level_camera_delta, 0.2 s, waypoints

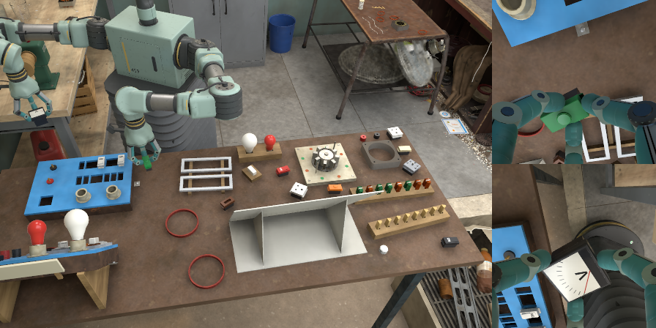R -751 905 1091, 0 100 0, 48 0 88, 54, tips 0 -34 146, 29 17 146, -32 20 146. L -329 935 897, 1 100 -1, -36 1 93, 21, tips 0 17 145, 16 -10 146, -17 -10 146. Base. Camera 1903, 0 73 68, 100 -1 0

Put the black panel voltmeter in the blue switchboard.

R501499500500500500486t500511497i488494496m514489495 L375536519500511501486t500496499i484504492m516506492 B500500500
